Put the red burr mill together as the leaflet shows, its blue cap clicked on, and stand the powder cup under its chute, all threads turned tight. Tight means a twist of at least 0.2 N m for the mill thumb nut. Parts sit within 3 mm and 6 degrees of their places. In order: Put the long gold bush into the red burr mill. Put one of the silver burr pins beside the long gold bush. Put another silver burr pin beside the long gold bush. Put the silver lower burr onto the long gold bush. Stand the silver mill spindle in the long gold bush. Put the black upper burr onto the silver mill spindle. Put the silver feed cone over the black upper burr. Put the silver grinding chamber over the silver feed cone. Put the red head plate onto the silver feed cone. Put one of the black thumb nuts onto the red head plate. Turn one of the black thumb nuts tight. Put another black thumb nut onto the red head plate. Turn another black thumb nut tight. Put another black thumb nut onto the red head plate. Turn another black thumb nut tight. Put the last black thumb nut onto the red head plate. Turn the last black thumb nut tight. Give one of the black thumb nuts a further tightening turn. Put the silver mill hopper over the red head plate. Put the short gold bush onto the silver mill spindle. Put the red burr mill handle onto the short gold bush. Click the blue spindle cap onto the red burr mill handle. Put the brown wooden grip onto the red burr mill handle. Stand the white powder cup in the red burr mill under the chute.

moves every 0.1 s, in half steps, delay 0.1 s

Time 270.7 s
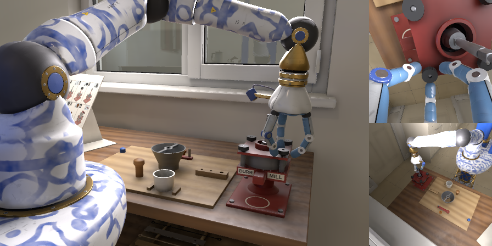C513 R559553418498600507579497561033t500475646i521512647m478512646e482470425

R500500500504384494500e505476482
R500500500504382494500
R500500500503384492500e505476482
R500498500503382492500
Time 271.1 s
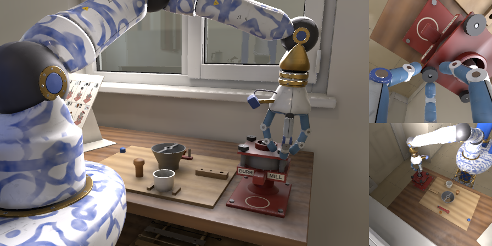C513 R559553418498600507503493600033t500475646i521512647m478512646e483465420

R500498500501382492500e506476477
R500498500499382492500
R500500500497390492500t500502500i498499500m502499500e499484486
R500500502493432492500t500504500i496498500m504498500
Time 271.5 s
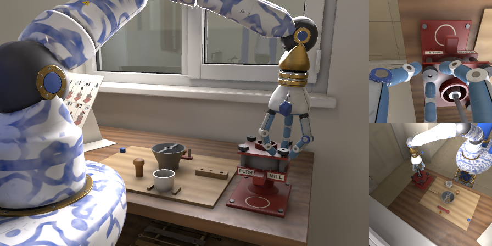C513 R559553418499600505419496558033t500476646i521512647m479512646e484460416

R498500502492476495500
R498500502t500504500i496498500m504498500
Rt500504500i496498500m504498500
Rt500502500i499500500m501499500
